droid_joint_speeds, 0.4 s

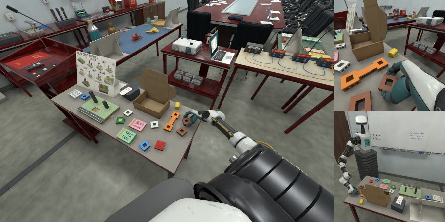R joints -4 44 80 78 -35 8, 443 -440 21, 22 56 -80, 93 -37 0, 44, tips 15 19 124, 24 78 126, 7 78 125, -10 40 63, -21 39 57. Torso joints 426. Base. Head -31 48. Camera 60 -44 729, 57 -35 -75, -52 -85 0

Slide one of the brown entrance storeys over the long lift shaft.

[-0.14, 0.18, 0.27, -0.08, 0.04, 0.34, 0.70, -0.002, -0.015, 0.008, -0.001, 0.005, 0.002, 0.000, 0.003, 0.002, 0.000, 0.002, -0.009, -0.002, 0.003, -0.008, 0.000, 0.000, 0.000, 0.000, 0.00, 0.00]
